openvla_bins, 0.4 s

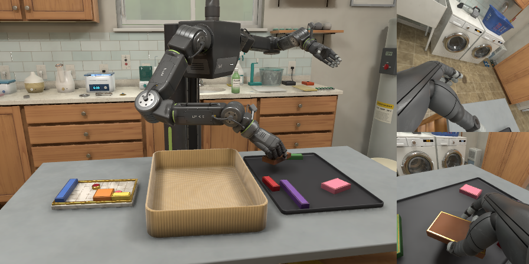R 257 73 994, 43 68 59, 66 21 -72, 29, tips 12 10 105, 12 67 105, 6 37 60, -8 34 53, -18 33 48. L 554 -320 1285, -9 59 -80, -93 -33 -14, 81, tips 13 10 103, 18 -89 104, 3 -89 105, -11 -90 102, -24 -88 86. Base. Camera 1221, -1 -96 -29

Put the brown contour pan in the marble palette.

119 112 118 128 137 131 45 128 128 128 128 128 128 128 128 128 128 128 128 128 128 128 128 128 128 128 128 128 255 128 128 128 128 128 128 128 128 128 128 128 128 128 128 128 128 128 128
